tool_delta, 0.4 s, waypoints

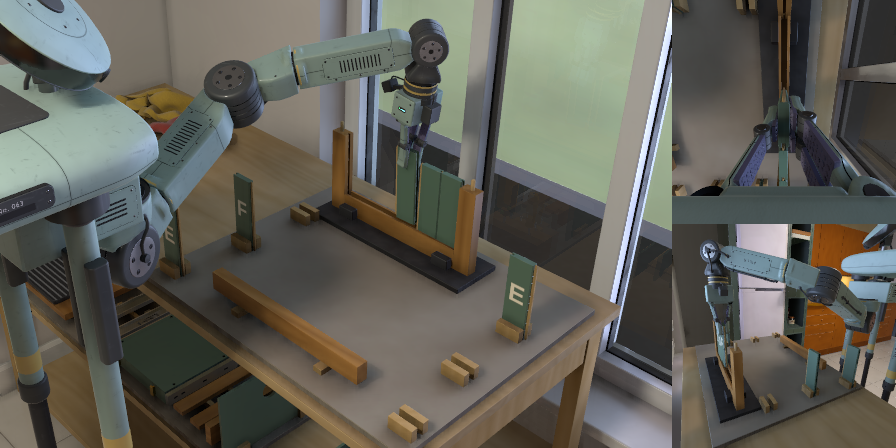R 149 823 1606, -10 99 10, 72 0 70, 11. Base. Camera 1036, 1 52 85, 100 -1 0

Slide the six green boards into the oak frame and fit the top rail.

R496500511501501500490
